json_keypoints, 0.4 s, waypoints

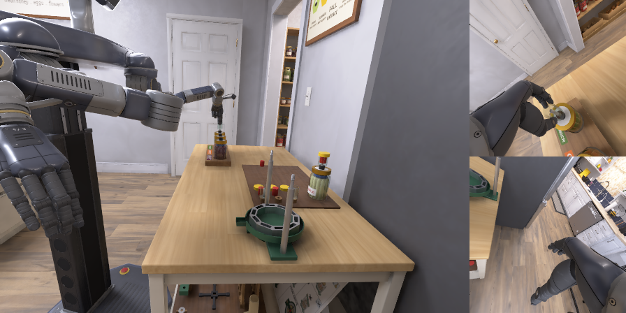R 321 -397 209, 0 0 -100, 96 -30 0, 96, tips 15 -12 123, 21 106 124, 4 106 125, -13 107 122, -28 104 102. L 261 777 204, 4 0 -100, 29 -96 1, 25, tips 16 -26 124, 24 -66 126, 7 -65 125, -10 -43 56, -22 -42 51. Base. Camera 661 -646 406, -19 94 -28, 98 21 5
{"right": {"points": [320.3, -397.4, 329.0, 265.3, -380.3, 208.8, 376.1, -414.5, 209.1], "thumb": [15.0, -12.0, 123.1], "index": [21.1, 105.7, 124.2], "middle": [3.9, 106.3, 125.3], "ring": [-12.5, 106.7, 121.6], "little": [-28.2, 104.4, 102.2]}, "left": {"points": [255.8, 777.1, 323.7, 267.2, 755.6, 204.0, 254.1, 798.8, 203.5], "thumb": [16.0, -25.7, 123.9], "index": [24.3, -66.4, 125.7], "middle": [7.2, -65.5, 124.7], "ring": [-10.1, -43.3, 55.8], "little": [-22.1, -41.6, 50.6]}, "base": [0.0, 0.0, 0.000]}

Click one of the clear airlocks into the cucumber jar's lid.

{"right": {"points": [320.0, -397.8, 328.7, 264.9, -380.6, 208.5, 375.8, -414.9, 208.8], "thumb": [14.9, -12.0, 123.1]}, "left": {"points": [257.3, 777.0, 312.9, 265.0, 761.8, 193.1, 255.9, 792.1, 192.8], "thumb": [19.0, -59.3, 110.9], "index": [21.4, -47.5, 118.4], "middle": [5.5, -50.4, 118.3], "ring": [-10.2, -43.5, 55.7], "little": [-21.8, -41.6, 50.4]}, "base": [0.0, -0.2, 0.000]}
